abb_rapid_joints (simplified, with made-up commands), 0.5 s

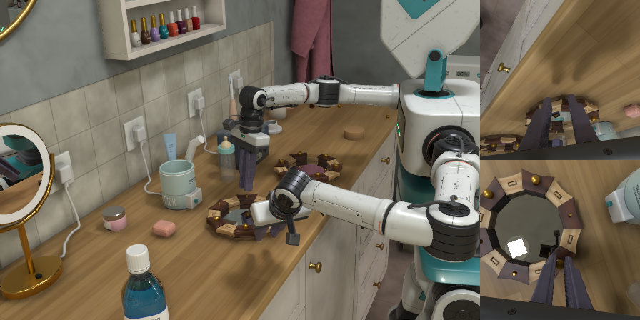R joints 94 -1 -81 55 -93 91 10, 568 44 69, 10 10 -99, 71 -70 0, 15. L joints 92 84 -91 110 -65 58 -40, 467 289 63, 33 -55 -76, 86 51 0, 29. Torso joints 395. Base. Camera 276 1338 715, 21 -90 -39, -98 -21 -5
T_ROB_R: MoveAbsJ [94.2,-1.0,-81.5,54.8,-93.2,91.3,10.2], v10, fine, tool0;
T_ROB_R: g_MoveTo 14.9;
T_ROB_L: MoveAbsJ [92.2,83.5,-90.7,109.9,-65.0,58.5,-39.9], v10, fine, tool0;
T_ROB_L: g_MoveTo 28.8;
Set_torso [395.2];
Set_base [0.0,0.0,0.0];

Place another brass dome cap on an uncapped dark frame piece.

T_ROB_R: MoveAbsJ [92.2,-1.3,-82.4,54.2,-93.7,89.8,9.8], v50, fine, tool0;
T_ROB_R: g_MoveTo 0.0;
